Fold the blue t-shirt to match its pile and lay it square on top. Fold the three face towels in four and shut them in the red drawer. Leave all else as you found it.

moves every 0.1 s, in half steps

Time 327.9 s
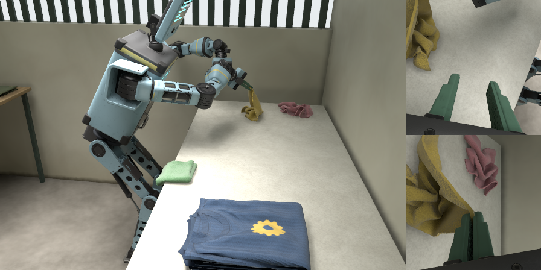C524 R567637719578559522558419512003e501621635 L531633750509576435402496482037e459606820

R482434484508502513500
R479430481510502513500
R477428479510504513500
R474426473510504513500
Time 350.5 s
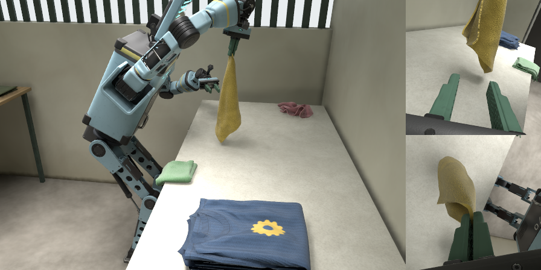C524 R530578639477597496413478457003e481546601 L517638706529514405404500471037e443664797

L522492487500506500500
L528490482502510500500
L531490478502512500500
L535490473502514500500
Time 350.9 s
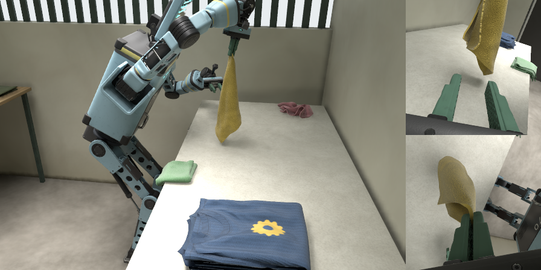C524 R530578639477597496413478457003e481546601 L522636703523515404403500477033e455664795

L538490469504516499500
L541488460504518501500
L542488454504518501500
L540492450504518501500
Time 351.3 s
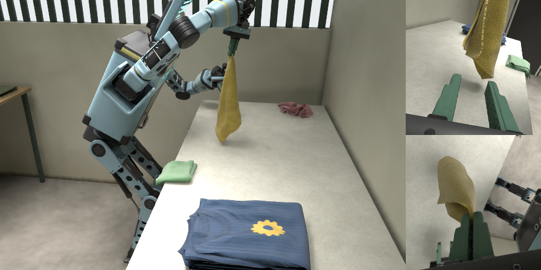C524 R530578639477597496413478457003e481546601 L531633694510517402401500490033e472663788

L535494449504518499500
L533496445504516499500
L529498444504512499500
L525498444504510499500
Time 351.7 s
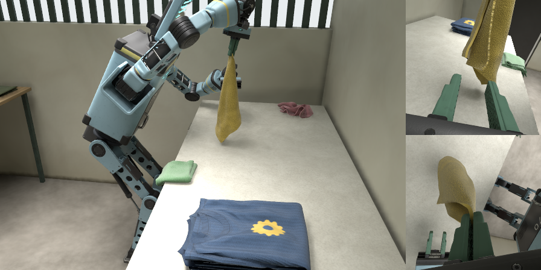C524 R530578639477597496413478457003e481546601 L539632683498520402400500502033e487661776

L519498449504508499500
L514500454502506500500
L511500460502506500500
L509500464502506500500
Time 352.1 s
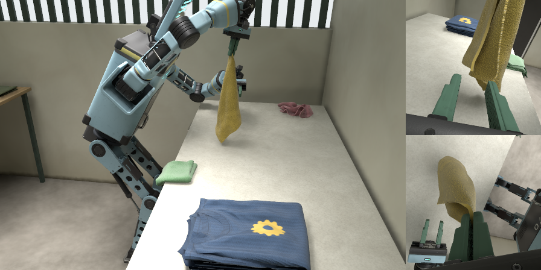C524 R530578639477597496413478457003e481546601 L542632674493521403400500507033e495659767

L508500471502504500500
L504500481
hold
L500500500500500500500
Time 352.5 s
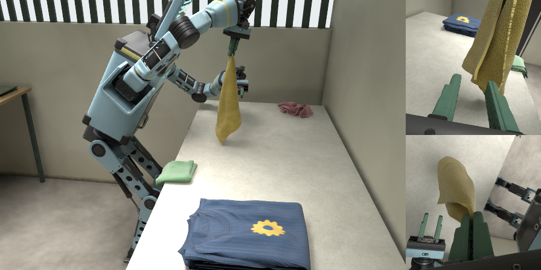C524 R530578639477597496413478457003e481546601 L543632668491523403400500510033e497658764

L500500502
L500500500
L499500494
L496502486
L495502478
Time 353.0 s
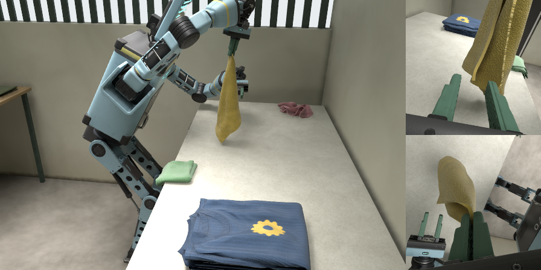C524 R530578639477597496413478457003e481546601 L543632667491523403400500510033e497658763

L495502475
L494504471
L493506467
L495506462
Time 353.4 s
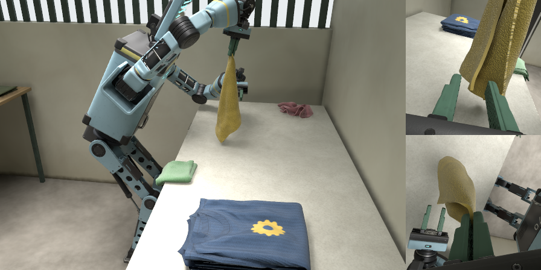C524 R530578639477597496413478457003e481546601 L542633662490522403400500510033e498659759

L495506464
L496506468
L496506472
L497506476
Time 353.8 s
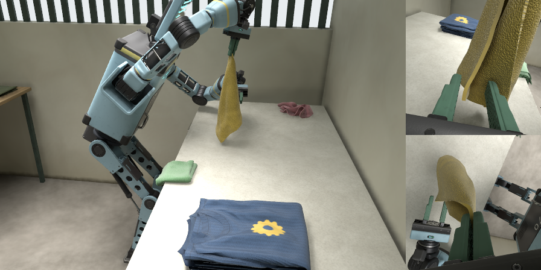C524 R530578639477597496413478457003e481546601 L541635653490523403400500510033e499660754

L500504484
L501502492
hold
hold
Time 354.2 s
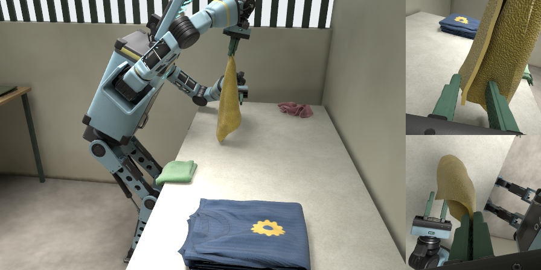C524 R530578639477597496413478457003e481546601 L541635651491523403400500510033e499660753

hold
L500500500500500500468
hold
hold
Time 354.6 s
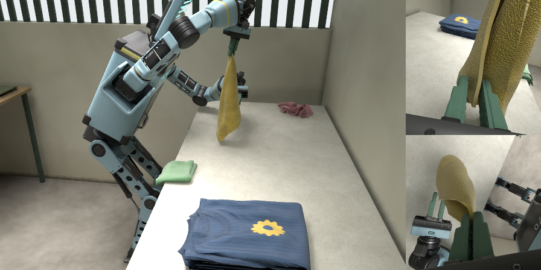C524 R530578639477597496413478457003e481546601 L541635651491523403400500510009e499660753

hold
hold
hold
hold
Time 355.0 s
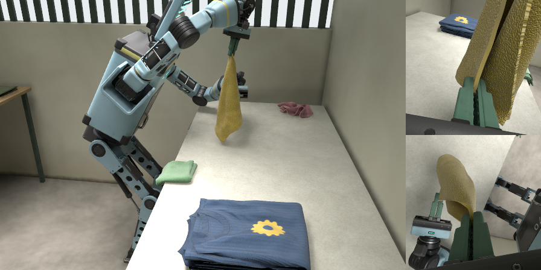C524 R530578639477597496413478457003e481546601 L541635651491523403400500510003e499660753

hold
hold
hold
hold
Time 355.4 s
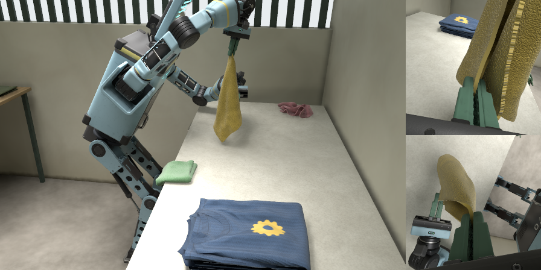C524 R530578639477597496413478457003e481546601 L541635651491523403400500510003e499660753

hold
hold
hold
hold
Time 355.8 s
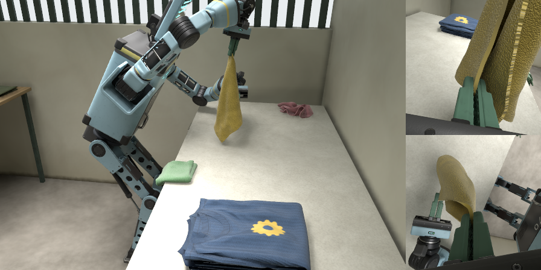C524 R530578639477597496413478457003e481546601 L541635651491523403400500510003e499660753

hold
hold
hold
hold
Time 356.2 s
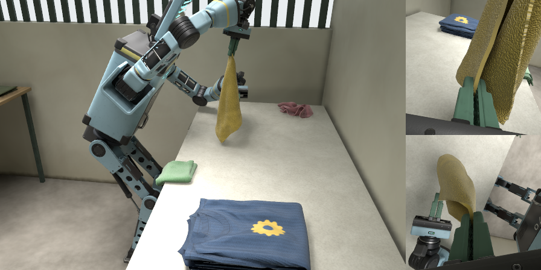C524 R530578639477597496413478457003e481546601 L541635651491523403400500510003e499660753

hold
R500500498502496498500 L499500504
R500500498502490498500 L499500506502500500500
R498500500502486498500 L501498508
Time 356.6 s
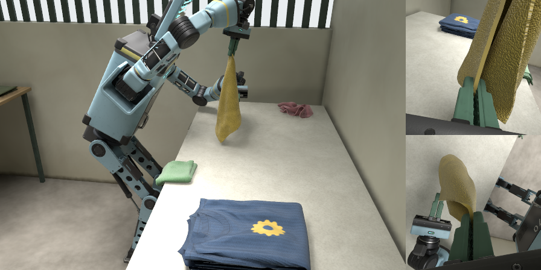C524 R530578639478598496413479455003e480546600 L541635652491523403400500510003e499660753

R498502500502484500500 L501498508502500500500
R500502498504484499500 L499498508504500499500
R500502498504484499500 L499498508
R500502500504484497500 L499498510504500497500
